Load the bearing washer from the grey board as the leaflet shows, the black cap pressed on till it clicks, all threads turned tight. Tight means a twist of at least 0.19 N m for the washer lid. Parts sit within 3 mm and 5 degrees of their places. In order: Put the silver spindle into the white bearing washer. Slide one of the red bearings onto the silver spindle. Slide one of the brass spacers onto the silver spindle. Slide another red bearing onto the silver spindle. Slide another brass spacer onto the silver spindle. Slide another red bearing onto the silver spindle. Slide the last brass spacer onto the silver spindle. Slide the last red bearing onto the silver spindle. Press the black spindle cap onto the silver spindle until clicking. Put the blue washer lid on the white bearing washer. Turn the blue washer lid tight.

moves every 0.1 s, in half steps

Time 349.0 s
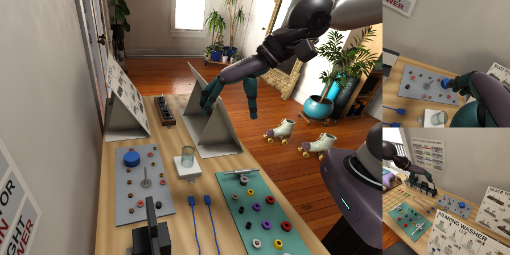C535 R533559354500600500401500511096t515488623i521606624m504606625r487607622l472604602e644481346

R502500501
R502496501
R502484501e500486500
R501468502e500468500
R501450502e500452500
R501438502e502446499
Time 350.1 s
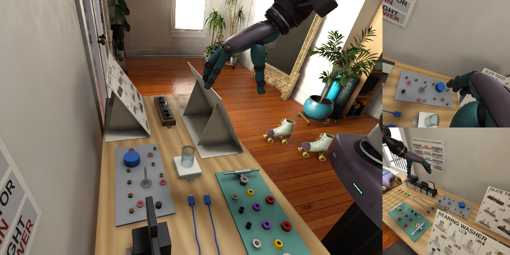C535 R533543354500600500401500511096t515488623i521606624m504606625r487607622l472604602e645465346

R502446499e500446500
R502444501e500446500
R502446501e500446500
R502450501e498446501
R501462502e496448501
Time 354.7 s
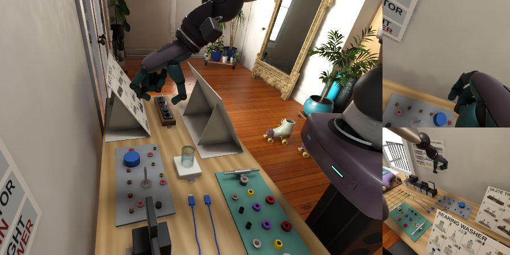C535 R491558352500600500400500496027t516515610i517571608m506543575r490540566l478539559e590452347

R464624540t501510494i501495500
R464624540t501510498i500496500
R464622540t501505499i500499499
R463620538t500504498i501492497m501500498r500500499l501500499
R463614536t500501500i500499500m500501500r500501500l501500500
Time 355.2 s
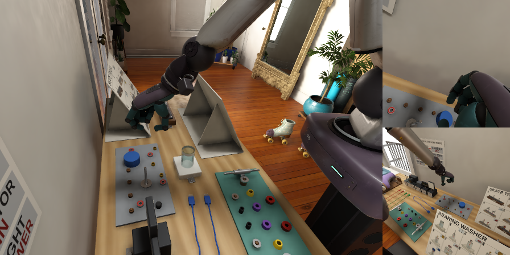C535 R482584361499600500400499496013t517525606i518564606m506543573r490540565l479539559e568463364

R470598529t501503501
R477576524501500504500t501501500i500500501r500500501
R486546514t501509497i502491496m500500498r500500498l500500499
Rt500501500i500499500m500499500r500499500l500499500
R498506502t500500501i499503501m500500501
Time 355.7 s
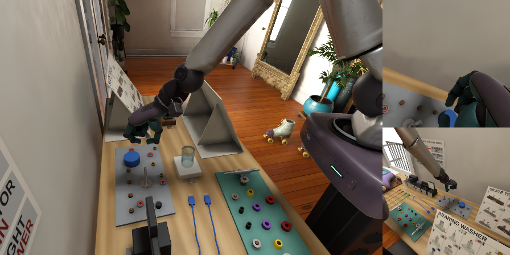C535 R478597365497600500400497496007t517530605i518561606m506543573r490540565l479539559e558475377

Rr500500501l500500501
hold
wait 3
R504496499
hold
hold
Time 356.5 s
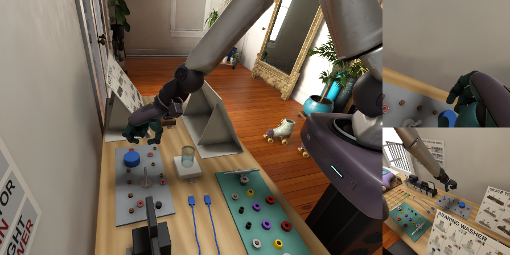C535 R478597365497600500400497496012t517528607i517566608m506544575r490540566l478539560e558475377

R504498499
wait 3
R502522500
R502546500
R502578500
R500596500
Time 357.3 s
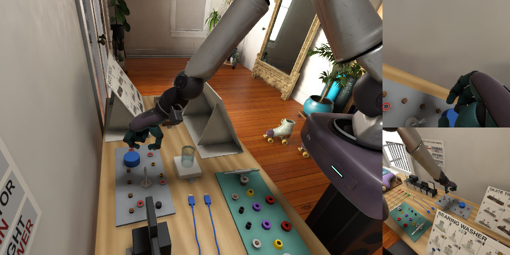C535 R478603364497600500400497496012t517528607i517566608m506544575r490540566l478539560e555479380

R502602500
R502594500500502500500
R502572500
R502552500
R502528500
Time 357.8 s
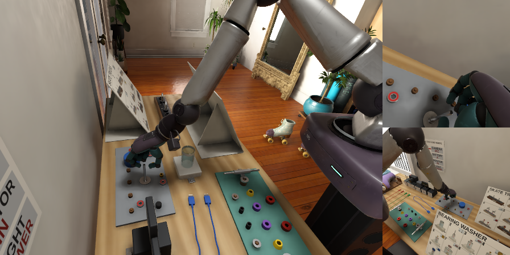C535 R478622364498600500400498497012t517528607i517566608m506544575r490540566l478539560e547494387

hold
hold
hold
R501470504500508500500
R498440510500516500500
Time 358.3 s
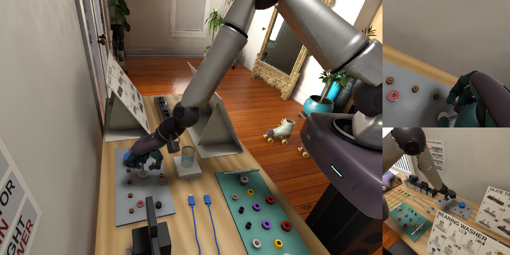C535 R478621365498600500400498499012t517528607i517566608m506544575r490540566l478539560e547495387

R488412528500526500500
R482410543500530500500
R479442552500530500500
R481480547500528500500
R489504532
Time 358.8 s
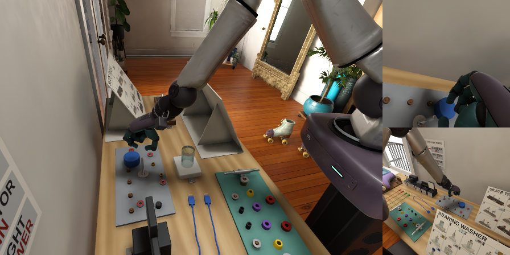C535 R474609374498600500402498520012t517528607i517566608m506544575r490540566l478539560e549483375

R494506515500510500500
hold
R502498502
hold
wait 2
R502518500
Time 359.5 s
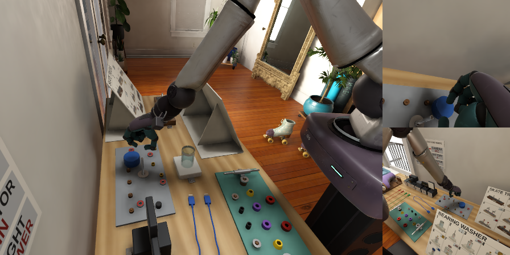C535 R474610375498600500402498522012t517528607i517566608m506544575r490540566l478539560e548483374

R502538500e485532524
R502558500e477550534
R502564502502502500500e477556536
R502556500e480548529
R502542500e485538520
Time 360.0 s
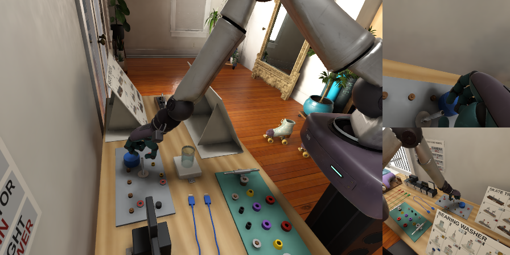C535 R474620375498600501403498523012t517528607i517566608m506544575r490540566l478539560e544492380

R504522499500500502500e492522511
R504510499
hold
hold
hold
Rt500505500i501495500
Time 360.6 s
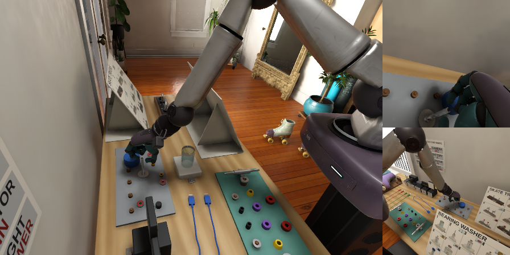C535 R474624375497600501403497523012t517528607i517566608m506544575r490540566l478539560e543495381

R502500500498500500500
Ri501495500
Rt500502500i500495500
Ri500495500
Rt500498500i500495500
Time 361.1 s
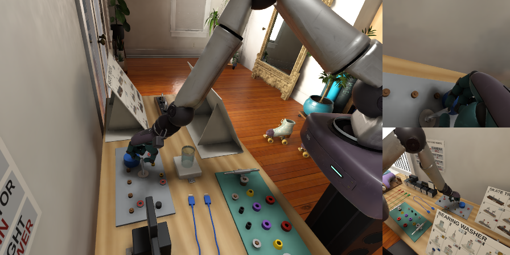C535 R474624375497600500403497523003t517533607i518558608m506544575r490540566l478539560e544495382

Rt500496500i501494500
Ri501494500
Rt500501499i500499499
R502496500t500505499i500498498m500500498r500500499l500500499
R504488501t501508498i501497497m500500497r500500497l501500497
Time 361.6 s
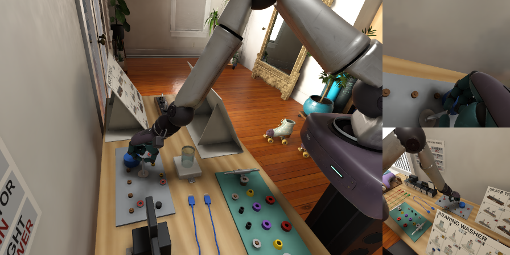C535 R474624375497600500403497523001t517532606i519554608m506544574r490540566l478539560e544495382

R510474502500502500500
R532452509500504500500m500500497r500500497
R555432518500504500500i500496498m500500497r500500497l501500498
R579418527500506500500m500500497l500500498
R592414531500506500500t500504498i500495498m500500497r500500497l500500498
